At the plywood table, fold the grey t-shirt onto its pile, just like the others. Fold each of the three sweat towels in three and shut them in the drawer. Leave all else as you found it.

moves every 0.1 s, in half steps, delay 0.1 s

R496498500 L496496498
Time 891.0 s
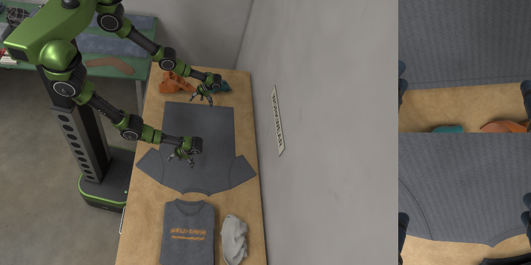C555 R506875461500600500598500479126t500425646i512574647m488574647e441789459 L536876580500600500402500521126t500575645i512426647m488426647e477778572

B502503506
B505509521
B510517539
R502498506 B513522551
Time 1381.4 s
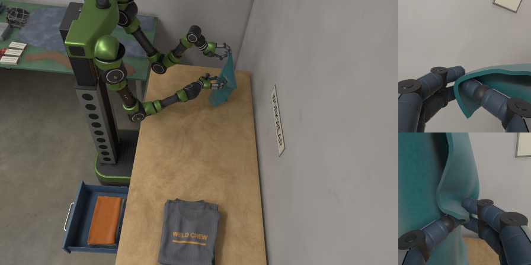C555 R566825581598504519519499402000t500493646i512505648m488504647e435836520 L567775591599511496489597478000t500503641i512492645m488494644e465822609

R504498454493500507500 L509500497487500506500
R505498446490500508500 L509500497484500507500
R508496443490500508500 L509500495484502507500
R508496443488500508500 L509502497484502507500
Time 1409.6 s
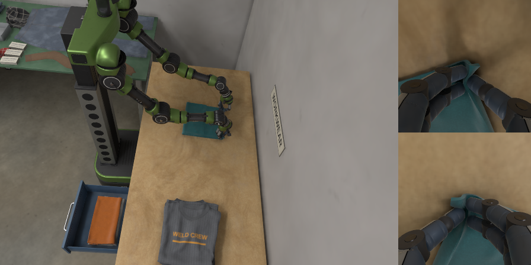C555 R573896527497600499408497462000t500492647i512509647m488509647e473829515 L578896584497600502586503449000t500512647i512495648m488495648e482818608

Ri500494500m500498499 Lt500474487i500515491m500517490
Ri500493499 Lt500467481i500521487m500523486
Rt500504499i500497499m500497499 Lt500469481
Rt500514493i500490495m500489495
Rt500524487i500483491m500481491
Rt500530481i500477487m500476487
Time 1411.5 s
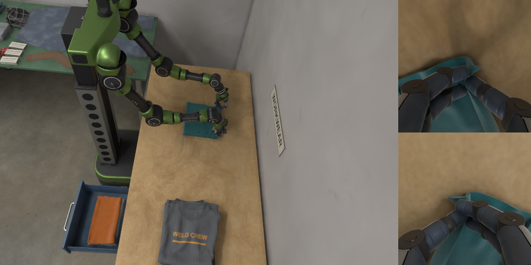C555 R566890527504600498407503463000t500495645i512498644m488507646e462836515 L571890585504600500585497447000t500509646i512496646m488497647e470830611

R446464505498500487500 L446462507496502487500
R446464505498500487500 L446462507496502487500
R446462505498500487500 L446462507496502487500
R444460504498500487500 L444460506494502489500
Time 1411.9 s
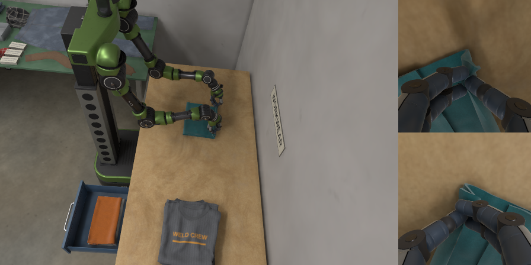C555 R558884528511599497408509463000t500495645i512498644m488507646e451842515 L563884586511599498583489446000t500509646i512496646m488497647e459837613

R444460504498498487500 L444460506494502489500
R442462504498498487500 L444462506494502489500
R442466506498498487500 L444466506494502487500
R442474506498498487500 L442476506494502487500
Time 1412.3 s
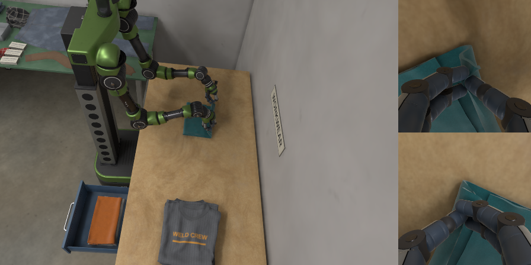C555 R549878529519598497409516462000t500495645i512498644m488507646e440845514 L554878586518598494582482445000t500509646i512496646m488497647e448842615

R442484506498498487500 L442484506494502487500
R442498504498498486500 L442498506494502487500
R442510506498498486500 L442508508494504487500
R442520506501498484500 L442520508494504487500
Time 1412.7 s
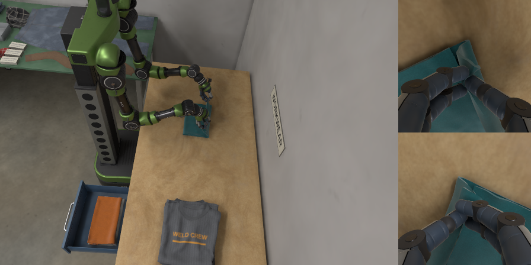C555 R540876530526596496411522461000t500495645i512498644m488507646e429848514 L545876587525596491579474445000t500509646i512496646m488497647e436846618

R440526506501498484500 L442526508494504487500
R440532504501498484500 L442532506494504487500
R440534504500498486500 L442534506494504487500
R442534504500498486500 L442534506494504487500
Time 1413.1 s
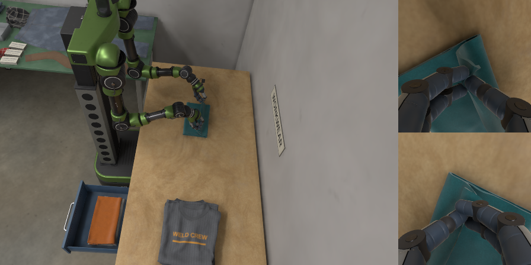C555 R531880531534594496414530460000t500495645i512498644m488506646e415849512 L536880588532594487576466444000t500509646i512496646m488497646e423848620

R444534504500496486500 L444532506494502487500
R446534505498496486500 L446532507492502486500
R446532505498498486500 L446534507492502488500
R452530506500498488500 L452532506494502489500
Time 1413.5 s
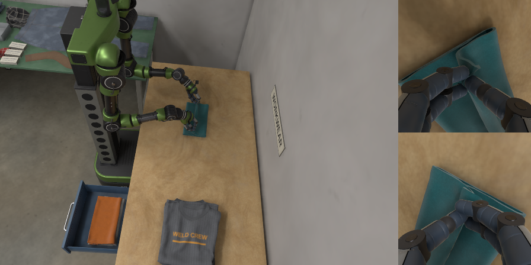C555 R523886531542591497417537458000t500495645i512498644m488506646e402848509 L528885589538591483572459444000t500509646i512496646m488497646e410849623

R459528505500498490500 L459528505495502491500
R469522503 L469522503497502493500
R477516502 L477516502497502495500
R486508502500500498500 L486508502
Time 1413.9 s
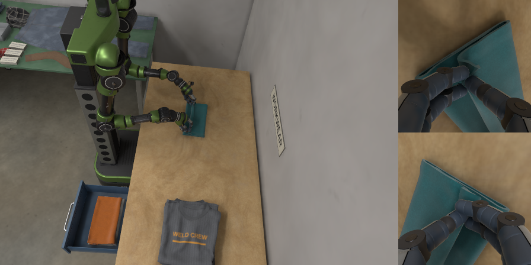C555 R517890532546589497419541457000t500495645i512498644m488506646e393846506 L522890590543588480570454445000t500509646i512496646m488497646e401848624

R492504501 L492504501
hold
hold
hold
hold
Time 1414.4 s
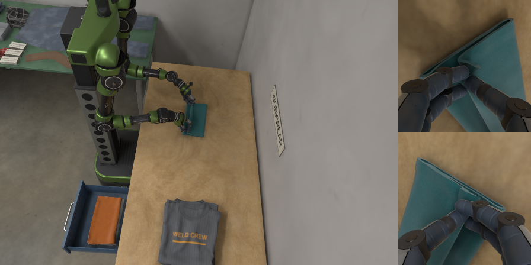C555 R516891532547588497420541457000t500495645i512498644m488506646e391845506 L521891590543588479569453445000t500509646i512496646m488497646e399847624

hold
R500500500
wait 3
R496498499 L494500501
R494498499 L490500500
R492498499 L488500500
R492500501 L486500500
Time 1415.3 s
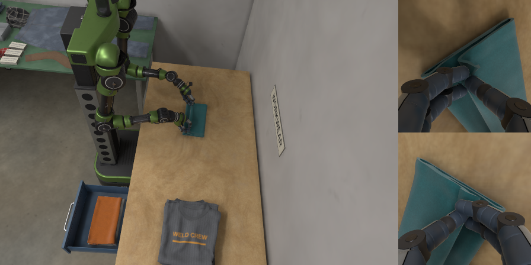C555 R515891532547588497420541457000t500495645i512498644m488506646e391845506 L520891590543588479569453445000t500509646i512496646m488497646e399847625

hold
hold
hold
hold
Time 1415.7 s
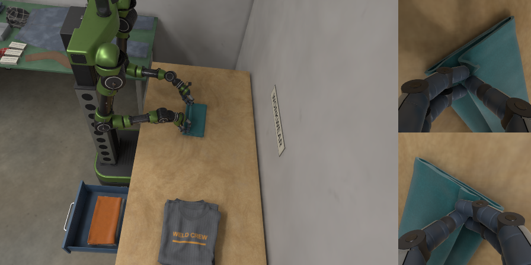C555 R515891532547588497420541457000t500495645i512498644m488506646e391845506 L519891590543588479569453445000t500509646i512496646m488497646e397847625

R496498499t500525484 L496500501t500471482i500520488m500521488
R494498499t500514490i500497496m500488493 L494498501t500482489i500510493m500510493
R492498501t500492498i500516501m500508499 L492498501t500504497i500489499m500489499
R490496500t500478501i500527503m500522501 L490496500t500521500i500476501m500476500
R490496500t500477502i500523503m500524501 L490496500t500524501i500474501m500475501
R490496500t500479502i500520502m500519501 L490496500i500481501m500480501
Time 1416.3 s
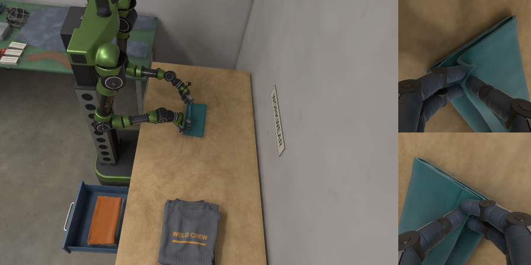C555 R514891532547588497420541457007t500488643i512510644m488513646e390845505 L518891590543588479569453445009t500513644i512488645m488488645e396847625

R490496500t500490501 L490494500t500508500i500492500m500491500
R490494500t500496500m500505500 L490494500t500502500m500497500
R490492500m500503500 L490492500
R492488501 L490488500
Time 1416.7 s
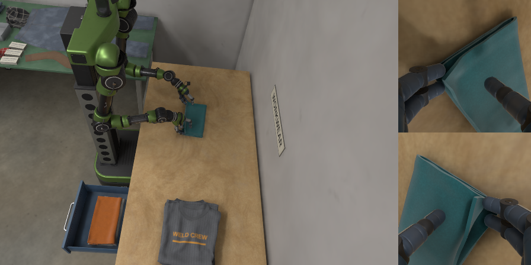C555 R512890532547588497420541458044t500469646i512529646m488531646e388845505 L516890590543588479569453445045t500532645i512470647m488470646e395847625

R494484501m500499500 L494484501
R496478501 L496478499
R500474500 L502474500
R504470501 L504470499
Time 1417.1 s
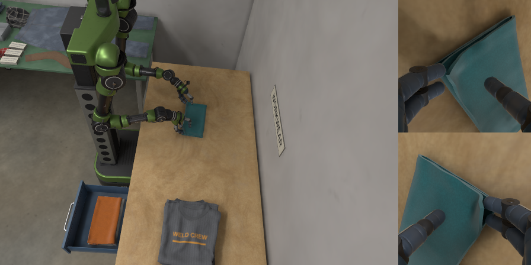C555 R511888532547588497420541457045t500469645i512530646m488531646e388844504 L515888590543588480569453445045t500532645i512470647m488470646e394846626

R510468500m500499500 L510470500
R513470498 L512470500
R510478500 L510478500
hold
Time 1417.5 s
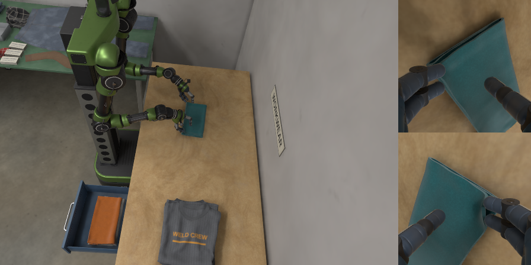C555 R513884532547588497420541457044t500469645i512530646m488530646e389845505 L517883590543588479569453445045t500532645i512470647m488470646e395847625

hold
hold
hold
R504498499500500502500 L504498499502498502500
R513498498499500506500 L513498496503498505500
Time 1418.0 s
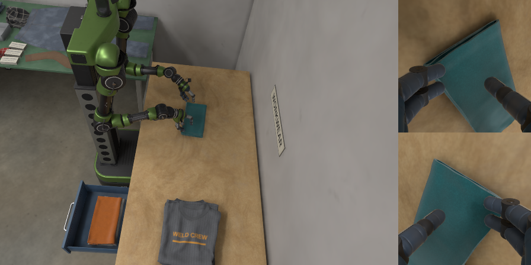C555 R514882532547588497420541457044t500469645i512530646m488530646e390845505 L517882590543588479569453445045t500532645i512470647m488470646e396847625

R527498499500500512500 L525498494506498511500
R536500500499498518500 L536500492507496517500
R546500502498498524500 L542500491510496522500
R548500502497498526500 L546500490512494524500
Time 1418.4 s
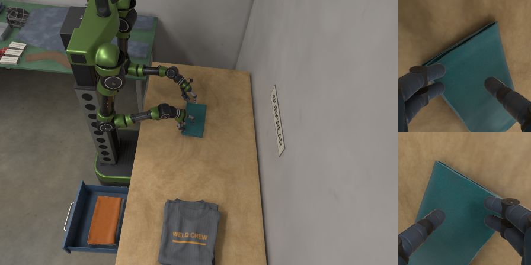C555 R517882532542591497418537457044t500469645i512530646m488530646e395846507 L521882589539590482572458444045t500532645i512470647m488470646e402848624

R549500500497500528500 L546500490512494526500
R545500500497500528500 L545500488512494526500
R543500499497500528500 L543500489512494526500
R540500501497500526500 L541500489514496525500
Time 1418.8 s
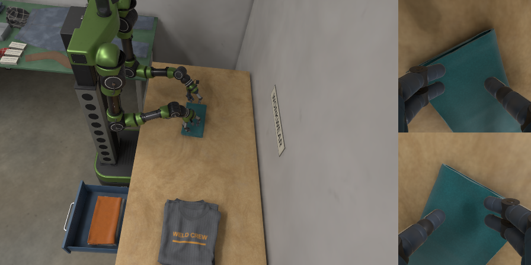C555 R524883532528596496413524456044t500469645i512530646m488530646e410849511 L528883587526596489578472445045t500532645i512470647m488470646e416849622

R538502501499500526500 L539500488514496525500
R536504500499500526500 L537502488512496524500
R535506500497500528500 L535504488512494526500
R532510502497502528500 L535508488512494526500
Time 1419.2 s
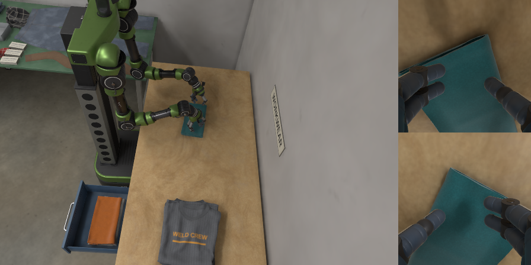C555 R531884532513599495411510456044t500469645i512530646m488530646e424848513 L534883586512599496583488445045t500532645i512470647m488470646e431847618

R530514501497502528500 L532514489512496526500
R528518503497502528500 L530518489512496524500
R526522503497500526500 L528522489512496524500
R522522502498500524500 L524524488512496522500
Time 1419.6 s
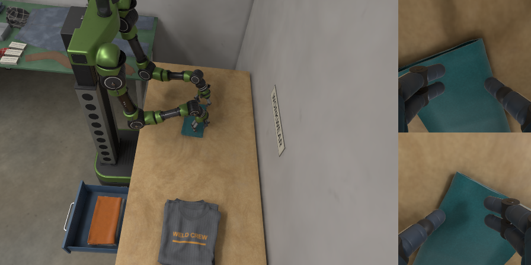C555 R536886532497600493410495457044t500469645i512530646m488530646e437846515 L540886584497600503585504447045t500532645i512470647m488470646e444844614

R516520501499500520500 L520520491509498518500
R510514500500500514500 L511514494508498514500
L507508497
hold
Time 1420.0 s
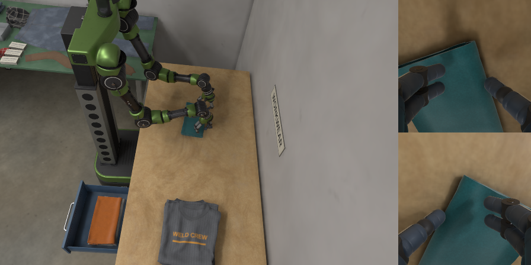C555 R539890533485599492411483457044t500469645i512530646m488530646e446843516 L543889583486599509585517449045t500532645i512470647m488470646e453840611

L498500500
hold
hold
R500504500 L500504502
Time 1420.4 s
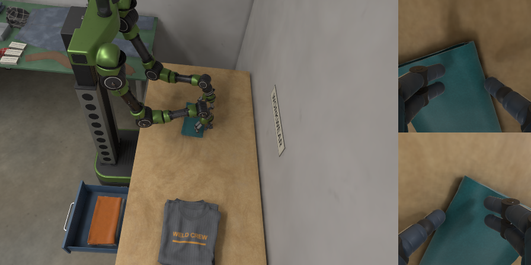C555 R539890533484598492412482457044t500469645i512530646m488530646e447843516 L544890582485598510585518450045t500532645i512470647m488470646e454839610

R500508500 L500508502
R498514500 L502512502
R498516502 L502516500
R498518502 L504516501
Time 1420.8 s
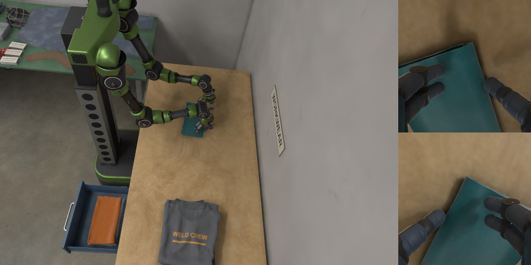C555 R539891533484598492412482457044t500469645i512530646m488530646e447843516 L544891583484598510584518450045t500532645i512470647m488470646e454839610

R498516502 L504518501
R498516500 L504516501
R498514500 L502514500
hold
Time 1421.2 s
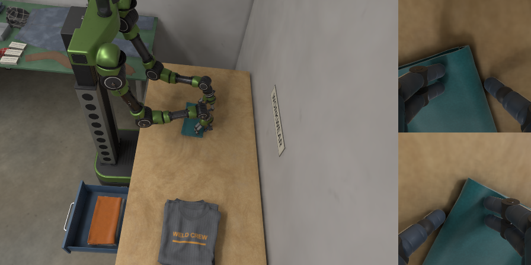C555 R539894533484598492412482457044t500469645i512530646m488530646e447843516 L545894583484598510585518450045t500532645i512470647m488470646e455839610

L498504502
R498502500
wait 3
Lt500499500i500501500
R496502499t500504500i500495500m500495500 Lt500495500i500505500m500505500
R494502499 L496498501
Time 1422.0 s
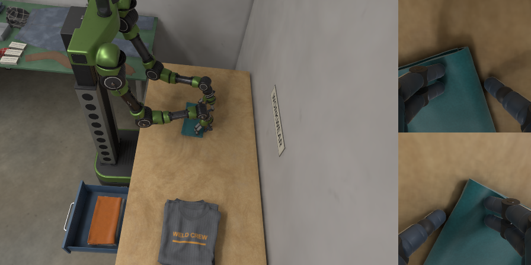C555 R539895533484598492412483457044t500469645i512530646m488530646e447843516 L545895583485598510585518450045t500532645i512470647m488470646e455839610

R492500499 L495498503t500495500i500505500m500505500
R492500497t500504500i500495500m500495500 L493498503t500495500i500505500m500505500
R492500497t500504500i500495500m500495500 L493500503t500495500i500505500m500505500
R492500497t500504500i500495500m500495500 L493500503t500495500i500505500m500505500
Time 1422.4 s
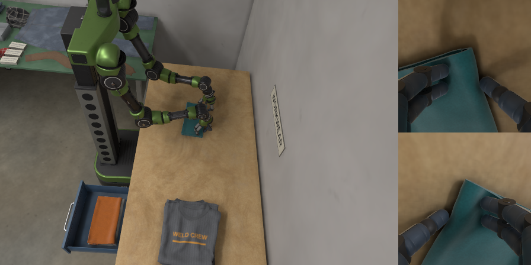C555 R539895532484598492412482457035t500473645i512525646m488525646e446843516 L544895583485598510585518450034t500526645i512475647m488475647e455839610

Rt500504500i500495500m500495500 L493500503t500495500i500505500m500505500
R494500499t500504500i500495500m500495500 L493500505t500495500i500505500m500505500
R494500497t500504500i500495500m500495500 L493500505t500495500i500505500m500505500
R492500497t500504500i500495500m500495500 L493500505t500495500i500505500m500506500
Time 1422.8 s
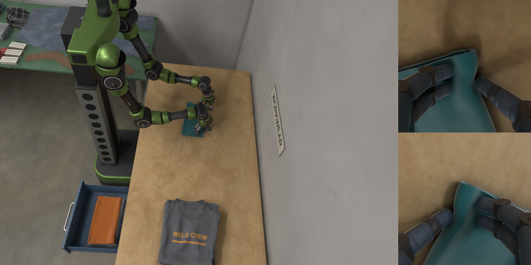C555 R538895532484598492412482457026t500478645i512521647m488521647e446844516 L544895584485598510585518450024t500520645i512479647m488479647e454839611

R492500497t500504500i500495500m500495500 L493500503t500495500i500505500m500506500
R492502497t500504500i500495500m500494500 L493500503t500495500i500506500m500506500
Rt500504500i500495500m500494500 L493500503t500495500i500506500m500506500
R494502499t500504500i500495500m500494500 Lt500494500i500506500m500507500
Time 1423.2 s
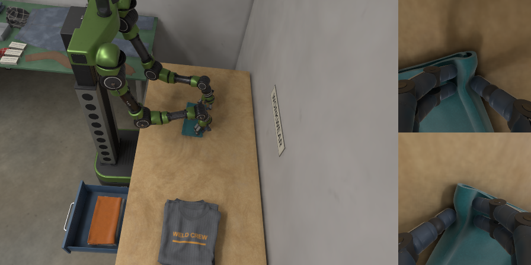C555 R537895531484598492412482457018t500482645i512517647m488517647e445844516 L543895584485598510585518450014t500515646i512484647m488484647e453840611

Rt500505500i500494500m500493499 Lt500494499i500507499m500507499
Rt500505500i500494500m500493499 Lt500498499i500507499m500508499
Rt500506500i500494500m500493499 Li500507499m500508499
Rt500501499i500493499m500493499 Li500507499m500508499
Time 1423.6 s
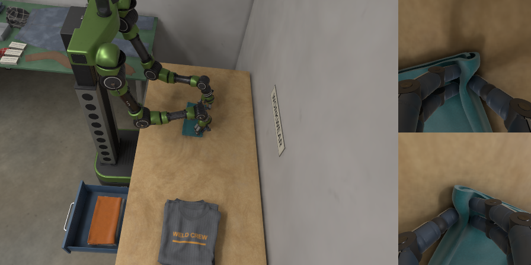C555 R536895531484598492412482457011t500485646i512513647m488513647e444844516 L542895584485598510585518450009t500514647i512488648m488488648e453840611

Ri500492499m500497499 Li500507499m500504498
Ri500492499 Li500508499
Ri500497499m500497499 Lt500491496i500507497m500509496
Rt500512495i500491495m500489495 Lt500481491i500514493m500517493
Rt500522490i500483491m500481492 Lt500472485i500521488m500524489
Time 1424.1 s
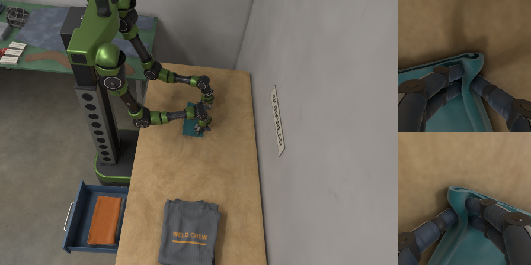C555 R536895531484598492412482457009t500484646i512508648m488511647e444844516 L542895584484598510585518450007t500515646i512491648m488491647e453840611

Rt500528485i500478488m500476488 Lt500471484i500522488m500524488
Rm500479489
Lm500522488
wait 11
R496498499 L498498502
R494492499500500498500 L496492501498502498500
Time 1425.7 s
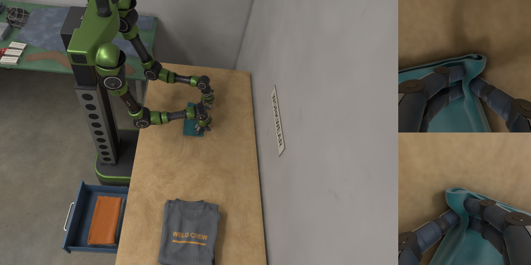C555 R536895531484598492412482457002t500487644i512507646m488507646e444844516 L542895584485598509585518450002t500512645i512493646m488494646e453840611

R492482499501500496500 L491480503497502495500
R488470500503500492500 L487470504495504493500
R486458502504500490500 L483458505494504491500
R482450501504500489500 L479452506494504489500
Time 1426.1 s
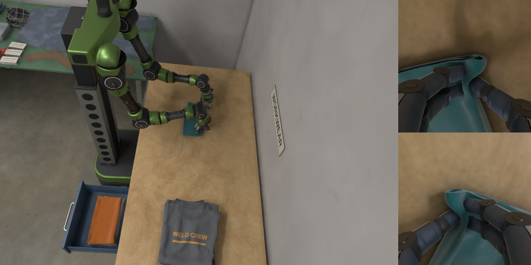C555 R536892532486599493411485456002t500487644i512507646m488507646e443845516 L541892584487599508584515448001t500512645i512493646m488495646e451841612

R481450503504498489500 L477448506494502489500
R481448503504498489500 L475450506494502489500
R479450502504498489500 L475450506496504489500
R479450502504498489500 L475452506496504487500
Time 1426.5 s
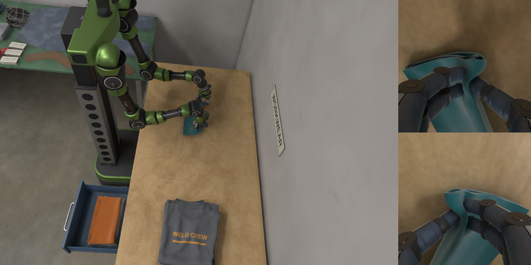C555 R533884532493600496411492455002t500487644i512507646m488506646e438846515 L538884585493600504584508447001t500512645i512493646m488495646e445843614

R477452504502496488500 L475450506496504487500
R477452504502496488500 L470452507496504487500
R477452506502494488500 L470452507496504487500
R475452506502494488500 L468454507496502487500
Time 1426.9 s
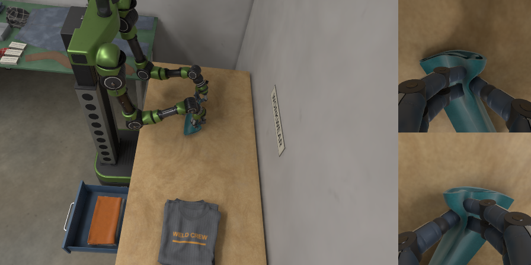C555 R530876533500600497411499454002t500487644i512506646m488506645e433847514 L534876586501600502583501445001t500512645i512494646m488495646e439845615

R475454506502494486500 L468452507498502487500
R475454506500494486500 L466452506498502487500
R473454505500494486500 L464454508498504487500
R472454507500492486500 L464454508498504487500
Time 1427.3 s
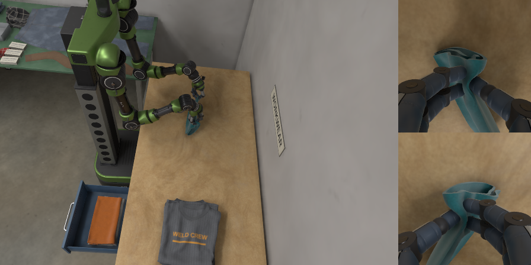C555 R526869534507600498413506451002t500487644i512506646m488506645e429848514 L529869587508600501582494444001t500512645i512494646m488495646e434847617

R470454507500492488500 L462456510498502487500
R472456509500490488500 L462456510498502487500
R472458509500490488500 L462460508500502488500
R472464507500492488500 L466462508500502490500
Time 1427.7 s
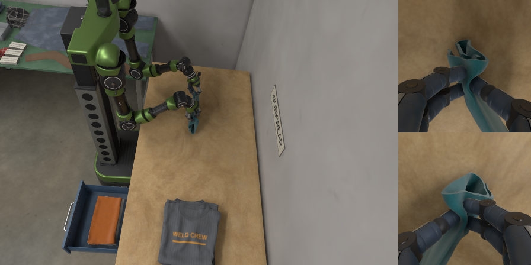C555 R522862535515599499416512447002t500487644i512506646m488506645e424848513 L524861588516599500581487443001t500512645i512494646m488495646e427848619

R479470506500494490500 L473470505499502492500
R483480503 L479478504499500494500
R491488503501496496500
R496494501500498498500 L494494501500500498500
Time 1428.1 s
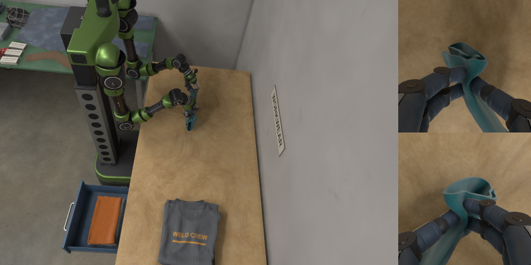C555 R519857536520598499419516444002t500487644i512506646m488506645e420849513 L519857589520598499580483442001t500512645i512494646m488495646e423848620

hold
R498498500
hold
hold
